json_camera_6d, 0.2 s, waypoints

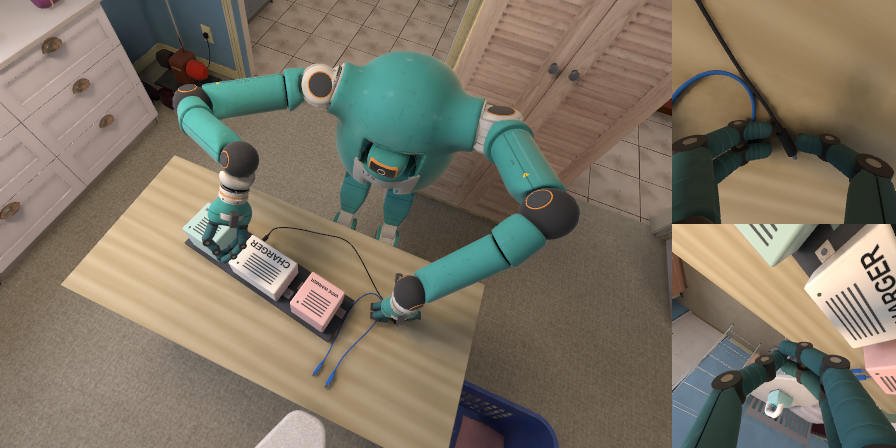R -259 69 765, -30 84 45, 87 5 49, 0, tips 0 -6 144, 12 3 146, -12 3 146. L 156 257 920, -1 47 88, 100 9 -3, 22, tips 0 20 129, 12 -19 130, -12 -19 130. Base. Camera 1752, 7 -47 -88
{"right": {"position": [-0.259, 0.069, 0.765], "rotation": [-0.388, -0.541, 0.746, 0.872, 0.046, 0.487], "gripper": 0.000, "thumb": [0.000, -0.006, 0.144], "index": [0.012, 0.003, 0.146], "middle": [-0.012, 0.003, 0.146]}, "left": {"position": [0.156, 0.257, 0.920], "rotation": [0.094, -0.879, 0.468, 0.996, 0.089, -0.032], "gripper": 0.022, "thumb": [0.000, 0.020, 0.129], "index": [0.012, -0.019, 0.130], "middle": [-0.012, -0.019, 0.130]}, "base": [0.000, 0.000, 0.000]}

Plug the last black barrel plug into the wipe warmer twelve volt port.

{"right": {"position": [-0.259, 0.069, 0.765], "rotation": [-0.387, -0.541, 0.746, 0.873, 0.046, 0.486], "gripper": 0.000, "thumb": [0.000, -0.004, 0.144], "index": [0.012, 0.002, 0.145], "middle": [-0.012, 0.002, 0.146]}, "left": {"position": [0.156, 0.255, 0.920], "rotation": [-0.046, -0.886, 0.461, 0.999, -0.034, 0.034], "gripper": 0.022, "thumb": [0.000, 0.020, 0.129], "index": [0.012, -0.020, 0.130], "middle": [-0.012, -0.019, 0.130]}, "base": [0.000, 0.000, 0.000]}
